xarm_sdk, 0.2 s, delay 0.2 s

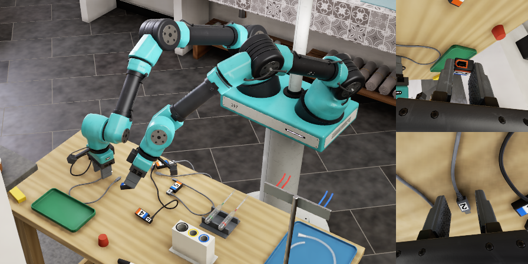R 768 -282 31, -1 0 -100, -19 -98 0, 38. L 818 -81 136, 49 -24 -84, 79 53 31, 24. Camera 1722 921 1362, -61 -50 -61, -63 77 0
right.set_servo_cartesian([768.2, -281.7, 31.4, 179.9, 0.5, -11.1])
right.set_gripper_position(345)
left.set_servo_cartesian([818.4, -80.8, 136.2, 159.6, 26.7, 114.3])
left.set_gripper_position(218)

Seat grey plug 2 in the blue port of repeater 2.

right.set_servo_cartesian([768.5, -281.5, 13.8, 179.9, 0.5, -10.9])
right.set_gripper_position(263)
left.set_servo_cartesian([818.4, -80.7, 136.2, 159.6, 26.7, 114.3])
left.set_gripper_position(2)
